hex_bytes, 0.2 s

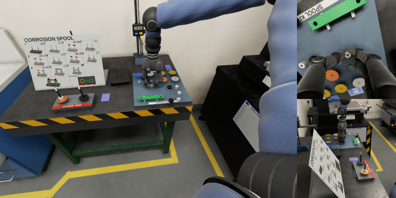R 21 500 652, 0 100 0, -93 0 36, 6, tips 0 -15 176, 15 13 178, -15 15 178. Base. Camera 531, 0 69 72, 100 0 0

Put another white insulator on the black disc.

800800800800800800FFF800800800800800800800800800800800800
